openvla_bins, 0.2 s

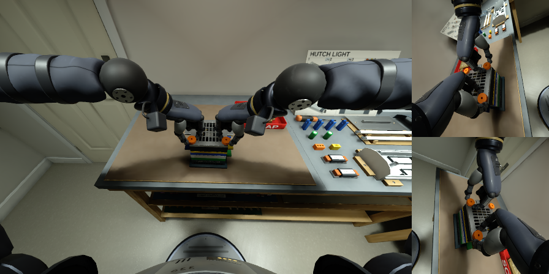R 61 7 410, 0 67 75, -77 -48 42, 10, tips 15 29 124, 16 63 125, 7 46 62, -10 42 56, -22 41 51. L -43 5 411, 0 67 74, -87 37 -33, 10, tips 16 -30 124, 16 -64 125, 7 -45 62, -10 -43 56, -22 -42 51. Base. Head 0 48. Camera 467, 0 -67 -74

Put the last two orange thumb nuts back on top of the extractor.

128 128 128 128 128 128 0 128 128 128 128 128 128 128 128 128 128 128 128 128 128 128 129 128 128 128 128 128 0 128 128 128 128 128 128 128 128 128 128 128 128 128 128 128 128 128 128 128 128
